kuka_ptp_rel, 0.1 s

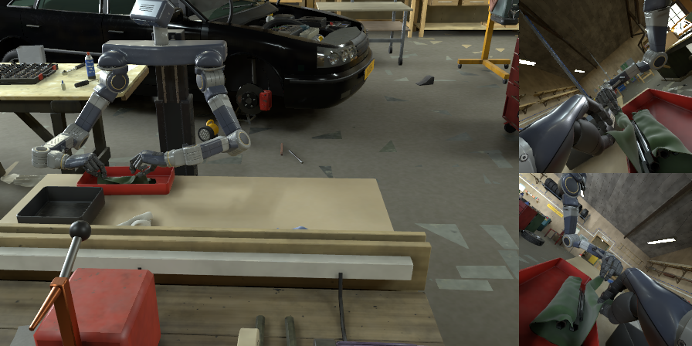R joints 53 44 -55 65 114 -95 -88, 475 -170 907, 0 67 -74, 1 74 67, 0, tips 13 39 124, 20 48 125, 7 49 126, -10 42 56, -22 42 51. L joints 33 42 -61 76 110 -67 -77, 482 -30 924, 0 -67 -75, 0 75 -67, 12, tips 15 -33 124, 24 -60 125, 7 -60 125, -10 -40 66, -21 -39 60. Torso joints 559. Base. Camera 2220 527 1744, -90 -5 -43, -5 100 -1

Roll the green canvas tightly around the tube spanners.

L: PTP_REL {A1 -0.01, A2 0.00, A3 -0.01, A4 0.11, A5 -0.05, A6 0.06, A7 0.12}
L: GRIP(6.1)
L: SET_thumb({thumb_x 0.0, thumb_y -3.9, thumb_z 0.0})
L: SET_index({index_x 0.4, index_y 5.6, index_z 0.3})
L: SET_middle({middle_x -0.1, middle_y 5.5, middle_z 0.2})
